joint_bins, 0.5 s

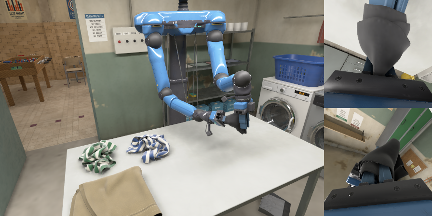R joints -26 12 76 151 -13 167, 654 87 1040, 84 52 16, -30 69 -66, 12. L joints -13 44 69 -9 -105 42, 688 112 1036, 17 11 -98, -53 85 0, 15. Torso joints 737. Base. Camera 1395 -415 1476, -91 16 -39, 19 98 -3

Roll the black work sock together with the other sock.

128 116 141 130 129 125 39 128 128 128 128 128 128 21 128 128 128 128
